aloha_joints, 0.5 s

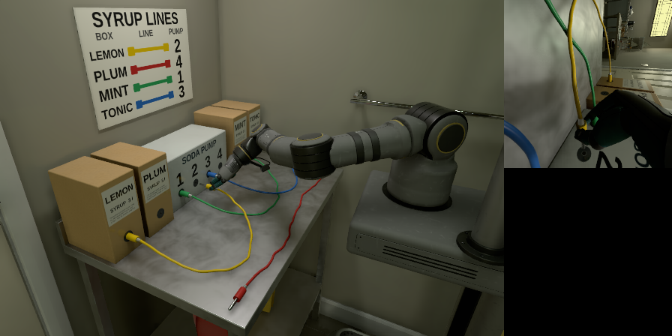R joints -41 99 -79 90 -27 -92 18, 608 34 54, 68 2 -73, -2 100 0, 3, tips 13 30 104, 13 52 105, 5 38 53. Torso joints 590. Base. Camera 105 769 539, 41 -81 -43, -89 -45 0
[-0.709, 1.736, -1.384, 1.576, -0.477, -1.612, 0.321, 0.03, 0.013, 0.030, 0.104, 0.013, 0.052, 0.105, 0.005, 0.038, 0.053, 0.590, 0.000, 0.000, 0.000]

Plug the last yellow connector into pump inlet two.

[-0.637, 1.744, -1.410, 1.441, -0.485, -1.572, 0.358, 0.00, 0.015, 0.047, 0.097, 0.016, 0.035, 0.098, 0.005, 0.038, 0.053, 0.590, 0.000, 0.000, 0.000]
